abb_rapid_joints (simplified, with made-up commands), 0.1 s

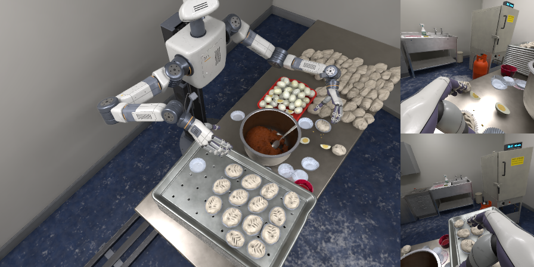R joints 63 101 -42 123 -92 44 -106, 497 -368 381, 44 60 -67, 87 -48 14, 96, tips 15 -12 123, 21 106 124, 4 106 125, -13 107 122, -28 104 102. L joints 47 24 -16 61 78 -67 -9, 705 188 102, -8 -67 -74, -94 29 -17, 96, tips 15 12 123, 21 -106 124, 4 -105 125, -13 -106 122, -28 -104 102. Torso joints 710. Base. Camera 906 -825 1330, -43 36 -83, 75 66 -10
T_ROB_R: MoveAbsJ [62.6,100.8,-41.6,122.5,-91.9,43.6,-105.9], v10, fine, tool0;
T_ROB_R: g_MoveTo 96.0;
T_ROB_R: Set_thumb [14.9,-12.0,123.1];
T_ROB_R: Set_index [21.1,105.6,124.2];
T_ROB_R: Set_middle [3.9,106.3,125.3];
T_ROB_R: Set_ring [-12.6,106.7,121.6];
T_ROB_R: Set_little [-28.1,104.4,102.2];
T_ROB_L: MoveAbsJ [46.7,24.0,-16.2,61.0,78.0,-66.9,-8.9], v10, fine, tool0;
T_ROB_L: g_MoveTo 96.0;
T_ROB_L: Set_thumb [15.0,12.0,123.1];
T_ROB_L: Set_index [21.1,-105.6,124.2];
T_ROB_L: Set_middle [4.0,-105.4,125.3];
T_ROB_L: Set_ring [-12.5,-105.9,121.6];
T_ROB_L: Set_little [-28.1,-104.4,102.2];
Set_torso [710.0];
Set_base [0.0,0.0,0.0];

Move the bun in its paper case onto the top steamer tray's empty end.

T_ROB_R: MoveAbsJ [62.6,100.8,-41.7,122.6,-91.7,43.5,-105.9], v10, fine, tool0;
T_ROB_L: MoveAbsJ [47.0,21.8,-16.2,55.3,78.2,-64.7,-14.2], v300, fine, tool0;
T_ROB_L: Set_middle [4.0,-105.2,125.3];
